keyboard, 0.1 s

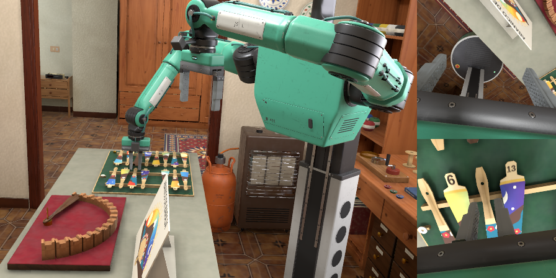R -258 625 1711, 0 100 0, 100 0 8, 23. L -8 212 1083, 0 100 0, -67 0 75, 110. Base. Camera 672, 2 27 96, 100 -7 0

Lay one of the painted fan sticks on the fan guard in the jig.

R> f4 s5
